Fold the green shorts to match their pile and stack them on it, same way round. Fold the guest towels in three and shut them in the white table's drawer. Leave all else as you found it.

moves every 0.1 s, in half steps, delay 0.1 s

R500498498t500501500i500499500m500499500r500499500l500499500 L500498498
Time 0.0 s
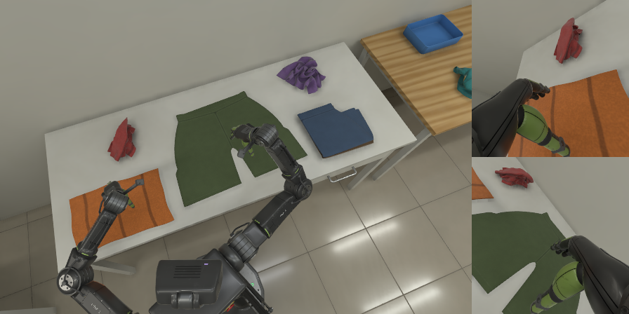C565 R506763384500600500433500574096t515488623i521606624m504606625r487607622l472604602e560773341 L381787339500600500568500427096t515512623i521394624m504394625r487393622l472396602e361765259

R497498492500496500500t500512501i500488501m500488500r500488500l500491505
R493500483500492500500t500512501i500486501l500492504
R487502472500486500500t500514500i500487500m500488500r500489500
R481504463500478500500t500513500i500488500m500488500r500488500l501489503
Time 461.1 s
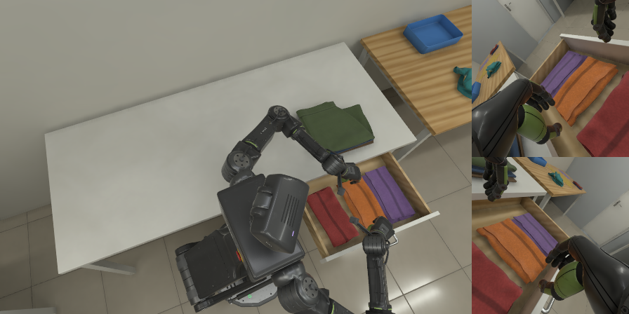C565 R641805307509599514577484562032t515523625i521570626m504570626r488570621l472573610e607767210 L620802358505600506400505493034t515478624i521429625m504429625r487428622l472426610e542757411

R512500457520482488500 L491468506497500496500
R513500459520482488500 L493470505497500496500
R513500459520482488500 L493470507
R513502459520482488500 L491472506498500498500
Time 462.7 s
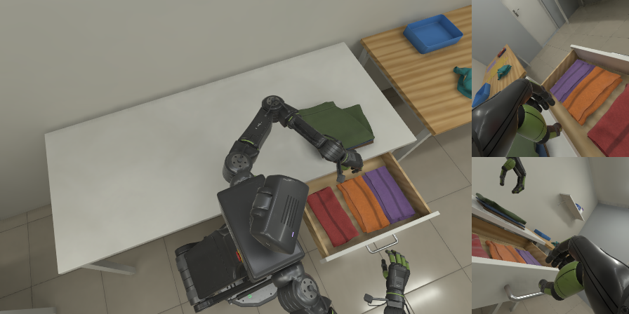C565 R654817279517568571523427564032t515523625i521570626m504570626r488570621l472573610e598754191 L615780362508600503401508493034t515478624i521429625m504429625r487428622l472426610e537747417

R509550496515486491500 L491470508
R510552500513488492500 L491470506
R508546501509490494500 L491474506
R506534501507494495500 L493482505
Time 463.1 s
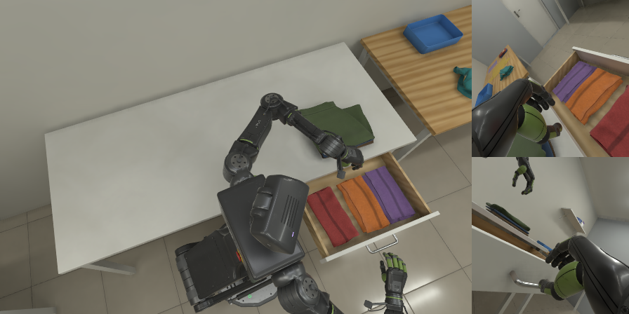C565 R656828279513559579512420558032t515523625i521570626m504570626r488570621l472573610e602766202 L613774363508600503401508493034t515478624i521429625m504429625r487428622l472426610e536744418

R502518502 L494488503
R498506502
hold
hold
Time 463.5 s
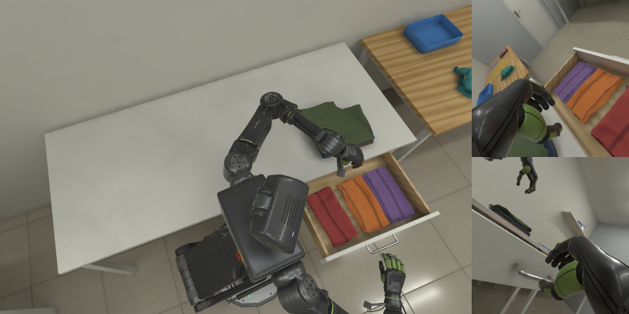C565 R657832279513557581509418556032t515523625i521570626m504570626r488570621l472573610e603772208 L613772364508600503401508493034t515478624i521429625m504429625r487428622l472426610e535743418

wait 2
R500500502
R501502506500498500500
R500506512
R501510514
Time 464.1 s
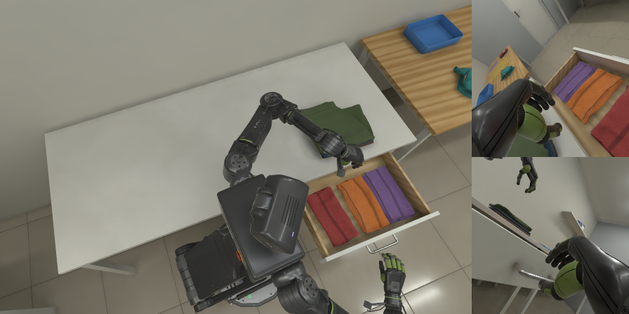C565 R657832279512557581509418557032t515523625i521570626m504570626r488570621l472573610e604772209 L613772364508600503401508493034t515478624i521429625m504429625r487428622l472426610e536743418

R501512516
R503512518
R503512518500500498500
R501512518
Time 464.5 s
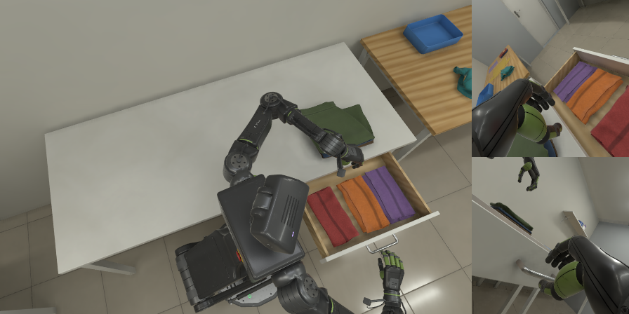C565 R658835283512557581509418557032t515523625i521570626m504570626r488570621l472573610e604775213 L613772364508600503401508493034t515478624i521429625m504429625r487428622l472426610e536743418

R501512518
R501512518
R501510518
R501510516
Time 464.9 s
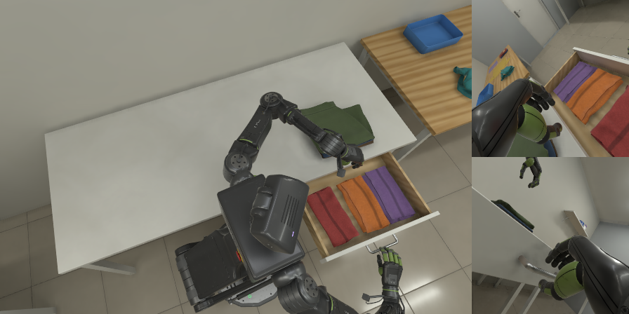C565 R659838287512557581508418557032t515523625i521570626m504570626r488570621l472573610e605778218 L613772364508600503401508493034t515478624i521429625m504429625r487428622l472426610e536743418

R499508514
R498504511
hold
hold
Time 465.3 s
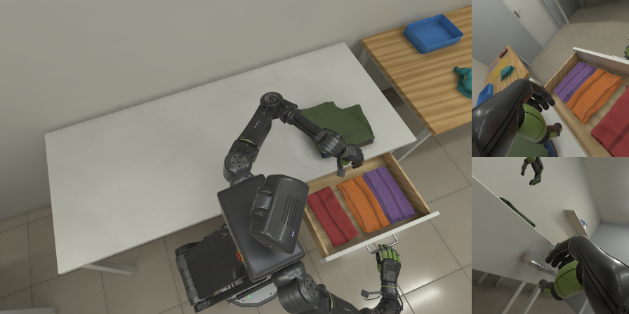C565 R659840290512557581508418557032t515523625i521570626m504570626r488570621l472573610e605781222 L613772364508600503401508493034t515478624i521429625m504429625r487428622l472426610e536743418

hold
Rt500504499i500497499m500498499r500497500l500497500
Rt501513497i500493498m500496498
Rt500505499i500497499m500498499
Rt501511497i500494499m500497499
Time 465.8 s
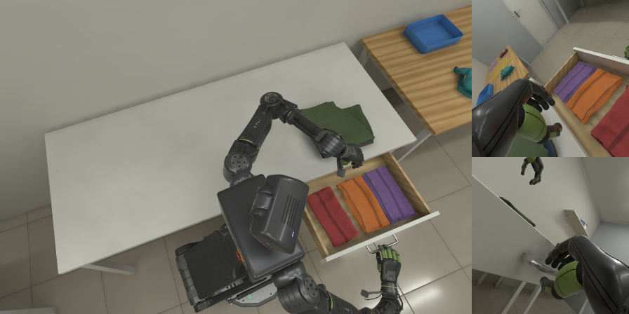C565 R659840290512557581508418557021t516531623i521565624m504567624r488568621l472570610e605781222 L613772364508600503401508493034t515478624i521429625m504429625r487428622l472426610e536743418

Rt499495501i500503501m500502501
Rt500504499i500499500m500500501
Rt500510498i500495499m500497500r500498500l500497500
Rt502521493i499489497m500494498
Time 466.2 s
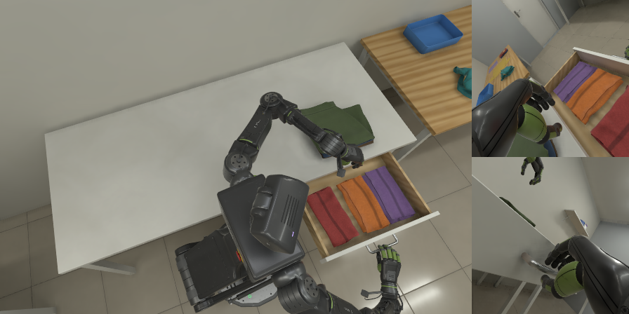C565 R659840290512557581508418557018t516533622i521565624m504567625r488567621l472570610e605781222 L613772364508600503401508493034t515478624i521429625m504429625r487428622l472426610e536743418

Rt502519493i499490497m500494498r500495500l500495500
Rt499490503i500505502m500500501r500499500l500499500
Rt500494502i500504502m500501501r500496500l501497500
R498496502t501507498i500498500m500499500
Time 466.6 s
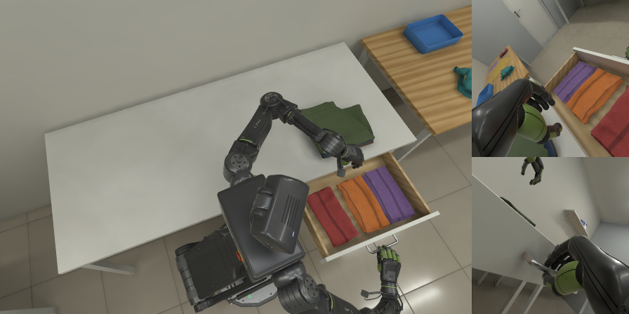C565 R659840289512557581508418557014t515535623i521562625m504565625r488564621l472566610e605781222 L613772364508600503401508493034t515478624i521429625m504429625r487428622l472426610e536743418

Rt503522492i500488496m500494498r500499500l500499500
Rt503524491i500487496m500493498r500498500l500498500
Rt502516494i500493498m500494498r500497499l500497500
hold
Rt502512496i499495499m500496499
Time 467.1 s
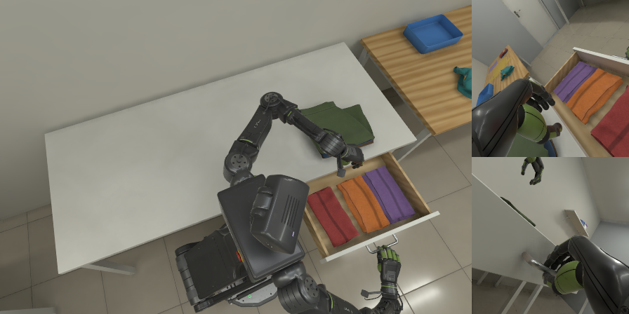C565 R659840289512557581508418557009t515538623i521559624m504564625r488561621l473562610e605781222 L613772364508600503401508493034t515478624i521429625m504429625r487428622l472426610e536743418

Rt502515494i499494497m500495498
Rt503521491i499491496m500493498
Rt503522490i500490496
Rt504523490m501492497l500499500
hold
hold
Ri499490496
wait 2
R496496503
R494496509
R491498518
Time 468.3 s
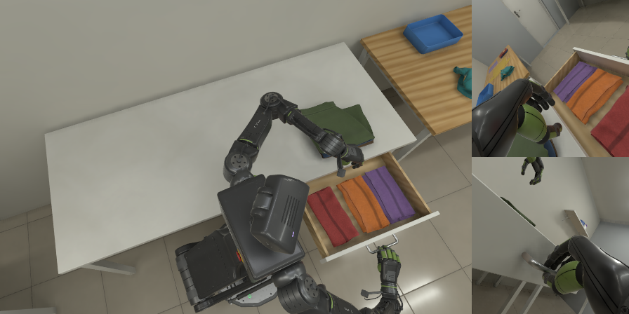C565 R659840290513557581508418557008t515538623i521559624m505563625r488560621l473560610e605781222 L613772364508600503401508493034t515478624i521429625m504429625r487428622l472426610e536743418

R487498531
R483496538
R482496544
R480496546
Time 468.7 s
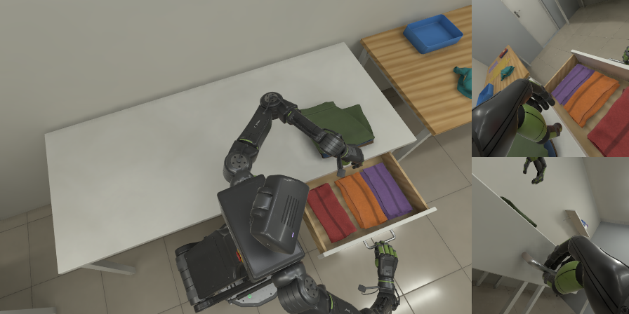C565 R657840295513557581508418557008t515538623i521559624m505563625r488560621l473560610e605780222 L613772364508600503401508493034t515478624i521429625m504429625r487428622l472426610e536743418

R480498546
R480498546
R480496546
R478496547
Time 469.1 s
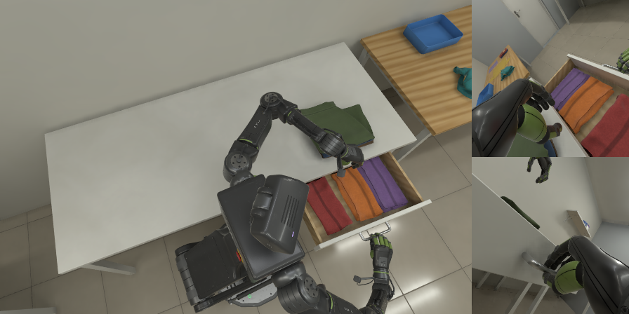C565 R654840304513557581508418557008t515538623i521559624m505563625r488560621l473560610e605781223 L613772364508600503401508493034t515478624i521429625m504429625r487428622l472426610e536743418

R478498547
R478498547
R480496546
R480496546
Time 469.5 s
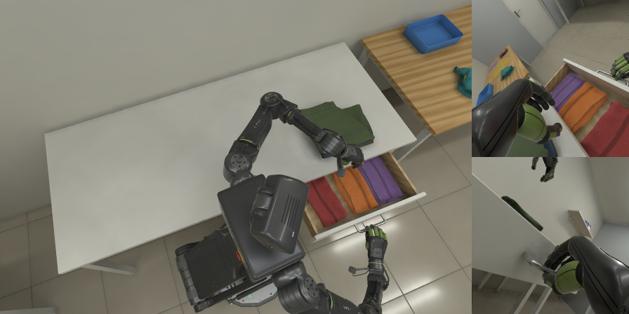C565 R650840313513557581508418557008t515538623i521559624m505563625r488560621l473560610e605782225 L613772364508600503401508493034t515478624i521429625m504429625r487428622l472426610e536743418

R478498547
R478498547
R478498547
R478498545
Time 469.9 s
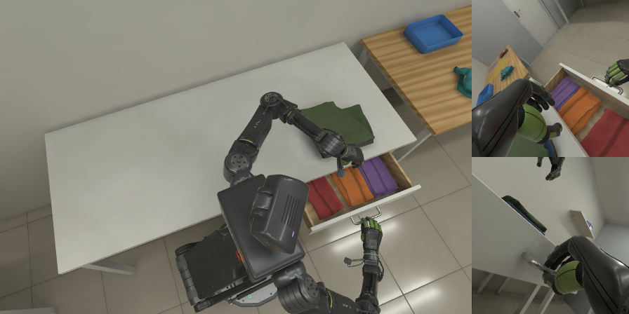C565 R647840323513557581508418557008t515538623i521559624m505563625r488560621l473560610e605784228 L613772364508600503401508493034t515478624i521429625m504429625r487428622l472426610e536743418

R478498545
R478498547
R478498547
R478498545
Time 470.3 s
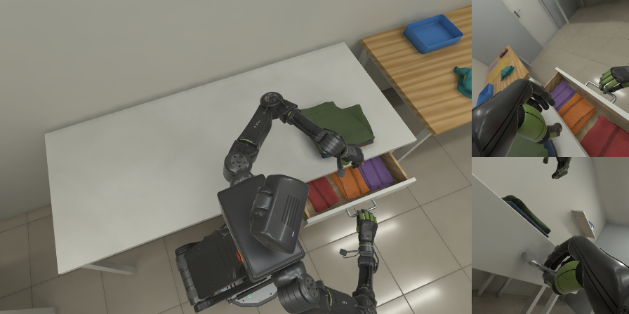C565 R644840332513557581508418557008t515538623i521559624m505563625r488560621l473560610e604786232 L613772364508600503401508493034t515478624i521429625m504429625r487428622l472426610e536743418

R478498545
R478498545
R478498545
R478498545
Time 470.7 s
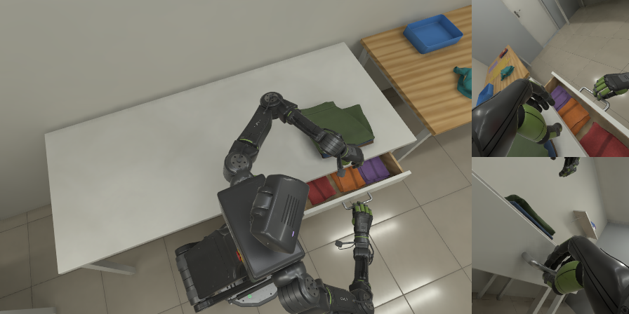C565 R640840341513557581508418557008t515538623i520559624m505563625r488560621l473560610e603788237 L613772364508600503401508493034t515478624i521429625m504429625r487428622l472426610e536743418

R478498545
R478498545
R478498545
R478498545
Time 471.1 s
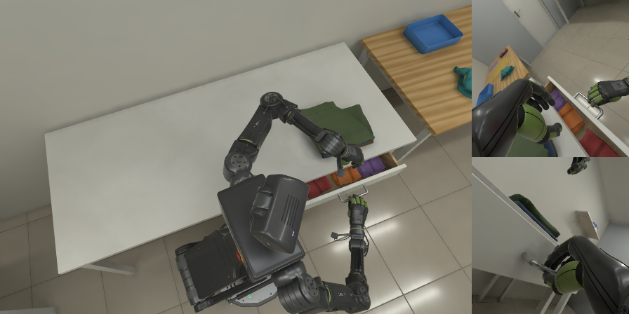C565 R637840350513557581508418557008t515538623i520559624m505563625r488560621l473560610e602790242 L613772364508600503401508493034t515478624i521429625m504429625r487428622l472426610e536743418

R478498545
R478498545
R477498543
R481498538
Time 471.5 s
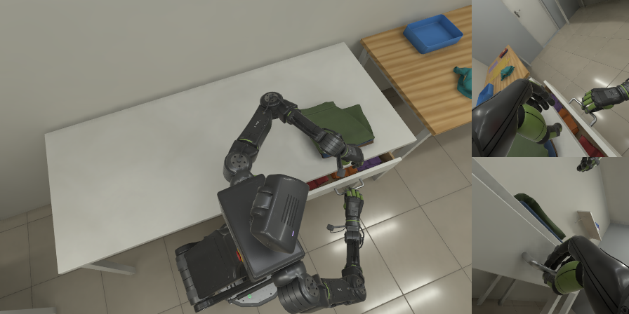C565 R633840359513557581508418557008t515538623i520559624m505563625r488560621l473560610e601792249 L613772364508600503401508493034t515478624i521429625m504429625r487428622l472426610e536743418

R483498528
R487498519
hold
hold
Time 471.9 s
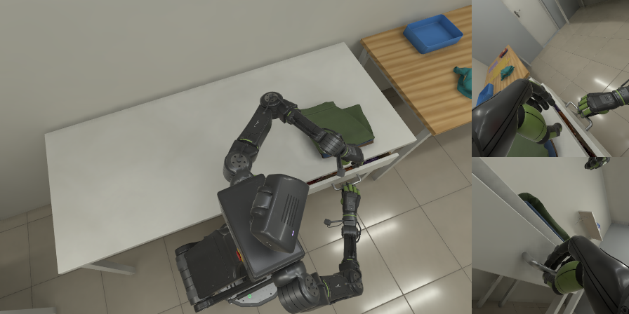C565 R631840364513557581508418557008t515538623i520559624m505563625r488560621l473560610e599793254 L613772364508600503401508493034t515478624i521429625m504429625r487428622l472426610e536743418

hold
R494498501
R492498503
R491498508
R492498510
R492498510
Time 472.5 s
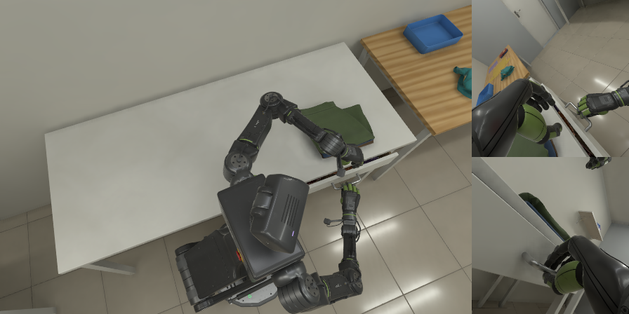C565 R631840365513557581508418557008t514538623i520559624m505563625r488560621l473560610e599793254 L613772364508600503401508493034t515478624i521429625m504429625r487428622l472426610e536743418

R491498508
R492498510
R492498510
R492498510
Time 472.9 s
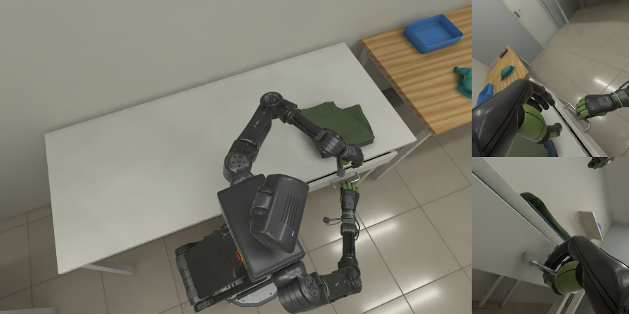C565 R630840366513557581508418557008t515538623i520559624m505563625r488560621l473560610e599793256 L613772364508600503401508493034t515478624i521429625m504429625r487428622l472426610e536743418

R491498508
R491498508
R491498508
R492498510
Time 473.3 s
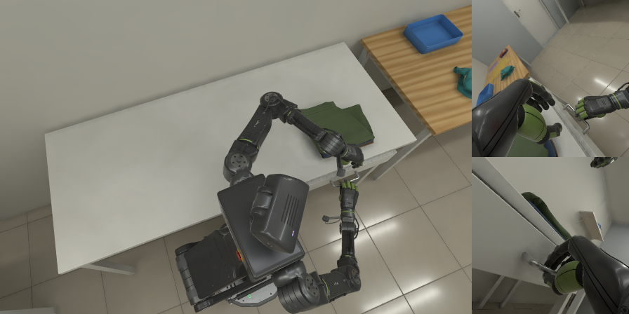C565 R630840368513557581508418557008t514538623i520559624m505563625r488560621l473560610e598793257 L613772364508600503401508493034t515478624i521429625m504429625r487428622l472426610e536743418

R492498510
R492498510
R491498508
R491498508
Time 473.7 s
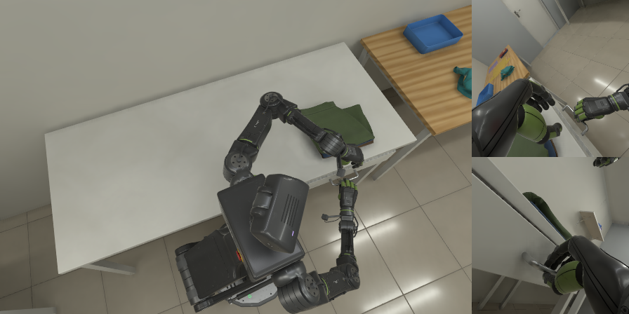C565 R629840370513557581508418557008t515538623i520559624m505563625r488560621l473560610e598793259 L613772364508600503401508493034t515478624i521429625m504429625r487428622l472426610e536743418

R492498510
R492498510
R492498510
R491498508
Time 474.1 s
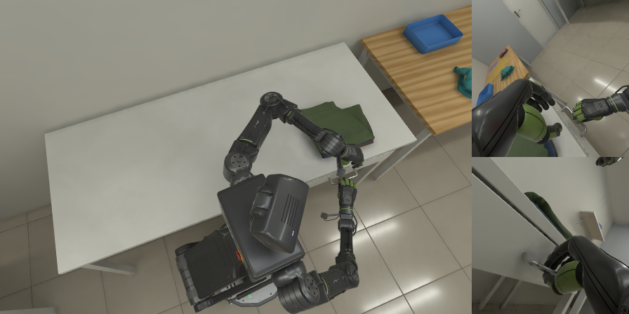C565 R629840371513557581508418557008t515538623i520559624m505563625r488560621l473560610e597794260 L613772364508600503401508493034t515478624i521429625m504429625r487428622l472426610e536743418

R491498508
R491498508
R492498510
R492498510
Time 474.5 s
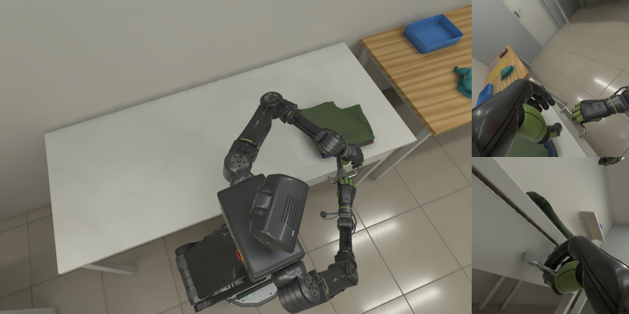C565 R628840373513557581508418557008t514538623i520559624m505563625r488560621l473560610e597794262 L613772364508600503401508493034t515478624i521429625m504429625r487428622l472426610e536743418

R492498510
R491498508
R490498510
R490498514
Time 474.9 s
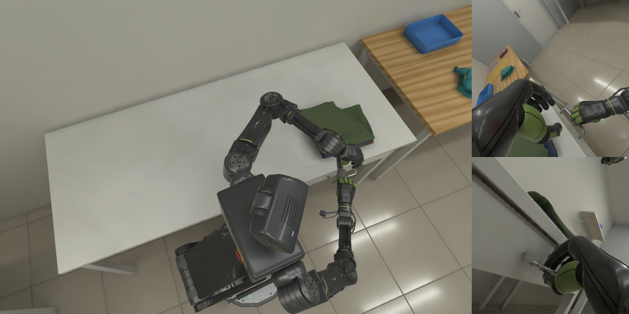C565 R628840374513557581508418557008t514538623i520559624m505563625r488560620l473560610e596794263 L613772364508600503401508493034t515478624i521429625m504429625r487428622l472426610e536743418

R489498516
R496498499
Ri500491497m500494498r500500501
R496498501500500500500
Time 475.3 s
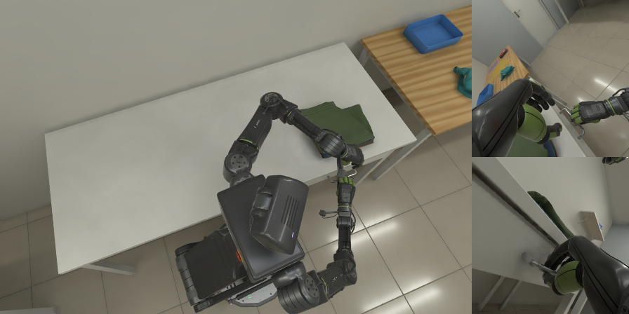C565 R628840374513557581508418557008t514538623i520558624m505563625r488560620l473560610e596794263 L613772364508600503401508493034t515478624i521429625m504429625r487428622l472426610e536743418

hold
hold
hold
R498498498500500500500
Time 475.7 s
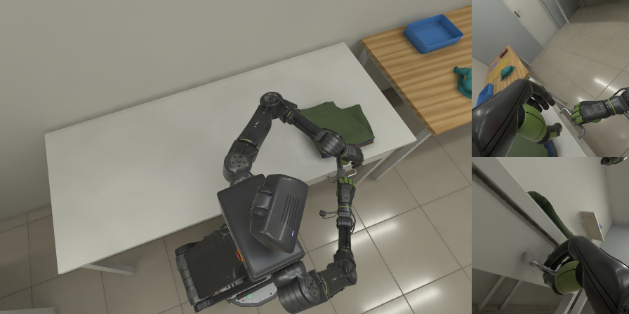C565 R628840374514557581508418557008t514538623i521559624m504563625r488560621l473560610e596794263 L613772364508600503401508493034t515478624i521429625m504429625r487428622l472426610e535743418

hold
Ri499489496r500499500
hold
Rt502514495i500493498m500495499
Rt500502500i500499500m500499500r500499500
Rt500498500i500502500m500502500r500502500l500502500
Rt500497500i500504500m500504500r500505500l500504500
Rt501490500i500508500m500508500r500510500l500509500
Rt501488501i500508501m500507500l501509500
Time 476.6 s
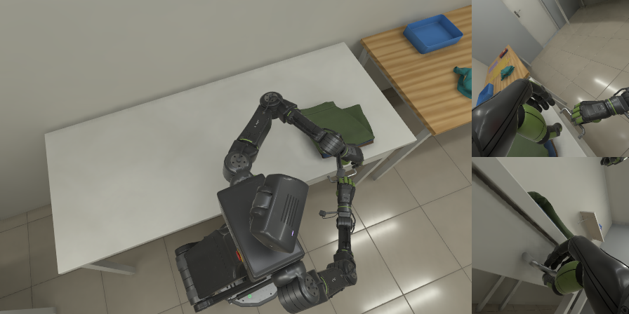C565 R627840374513557581508418557013t514536623i521561624m504566625r487561621l473562610e596794262 L613772364508600503401508493034t515478624i521429625m504429625r487428622l472426610e535743418

Rt501491501m500502500r500505501l500508500
Rr500502501
Ri500501500
hold
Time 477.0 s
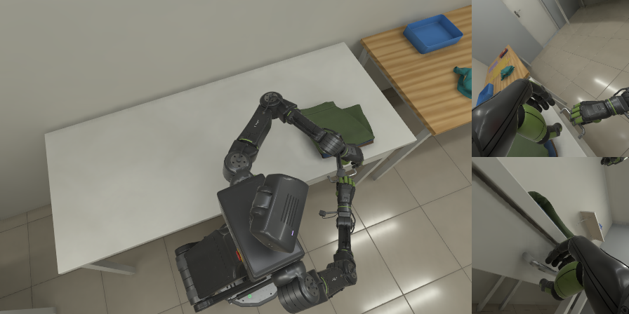C565 R627840374513557581508418557031t515524624i521569625m504570625r487570622l473573610e596794262 L613772364508600503401508493034t515478624i521429625m504429625r487428622l472426610e535743418

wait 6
R497492492 L499498496t500504500i500496500m500496500r500496500l500496500
R494486487500498502500 L499496494
R494480479 L499496492
R495476471500500500500 L498496490
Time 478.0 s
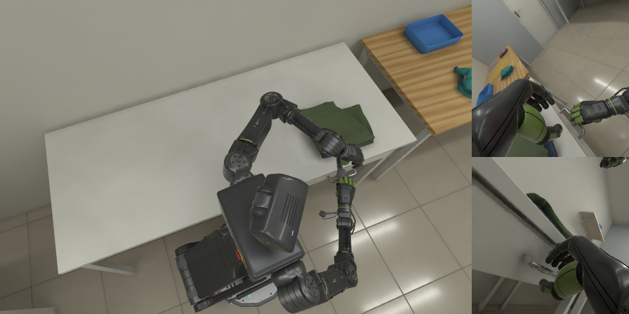C565 R627839373513557581508418557031t515524624i521569625m504570625r487570622l473573610e597794260 L613772364508600503401508493040t515480624i521425625m504426625r487425622l472423610e536743418

R495474464 L498496490
R495474462t500494500i500506500m500506500r500506500l500506500 L500494488t500506500i500495500m500494500r500495500l501494500
R495476460t500484500i500516500m500515500r500516500l500514500 L499494486t500516500i500485500m500484500r500485500l501488499
R494476458r500513500 L499494484m500486500r500486500l501489499
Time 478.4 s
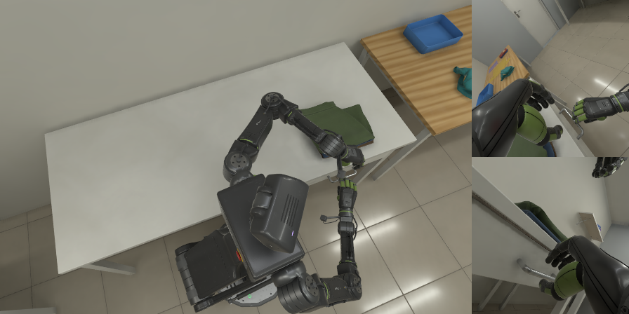C565 R626834366513557581508418557034t515523624i521571625m504572625r487572622l473574610e598794249 L613772362508600503401508493044t515483624i521423625m504423625r487423622l472421610e537743417

R496478458r500509500 L501494484
R496482458l500502499 L501492482l500498500
R496482458 L502492479l499498499
R498482456t500496500i500504500m500505500r500504500l500505499 L502494479t500505500i500495500m500495500r500495500l499494498
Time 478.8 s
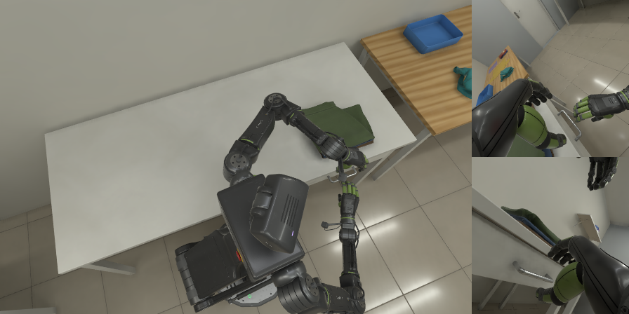C565 R625830357513557581508418557062t515508624i521585625m504585625r487586622l473587609e599793238 L613771359508600503401508492072t515497624i521410625m504410625r487409622l473409609e540742416

R498482456t500484500i500516500m500516500r500516500l500514495 L503494481t500515499i500484499m500484500r500487500l499487494
R498482458t500480499i500517500m500520500r500520499l500515493 L501494482
R499480460r500514499l500509495 L501494484r500492500l500491495
R501480459i500505499l499506497 L501496484r500495500
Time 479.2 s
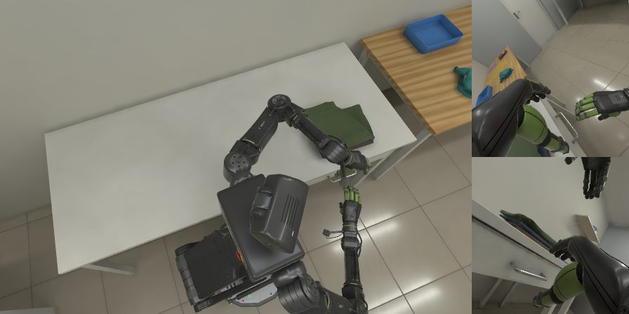C565 R625827348513557581508418557092t515493624i521600626m504600626r487601622l473599605e599791229 L614770355508600503401508493096t515510624i521395624m504396626r487398622l472400605e543742414

R501482459i500503499 L501496486
R500482457 L501496486
R500482457 L501494486
R502482457 L501494484
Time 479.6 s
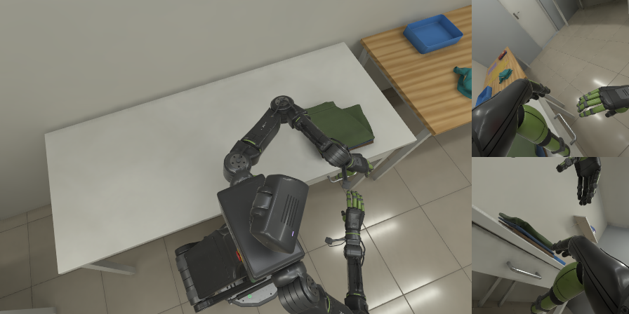C565 R625823339513557581508418557096t515488623i521605624m504606625r487606622l472604602e599787220 L615769352508600503401508492096t515512623i521395625m504394625r487393622l473398604e546741412

R503482459 L501496486
R503482459 L501496486
R501482461 L502496487
R502484465 L500496488
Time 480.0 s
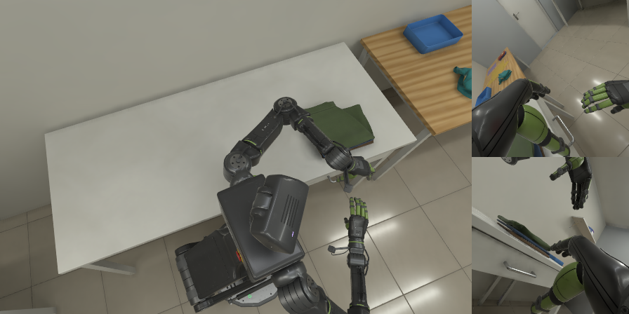C565 R626820330513557581508418557096t515488623i521605625m504606625r487606622l472605602e598782212 L615769348508600503401508493096t515512623i521395625m504394625r487393622l473398604e549741410

R501488473 L501498492
R501492482 L499498494
R500494490
hold
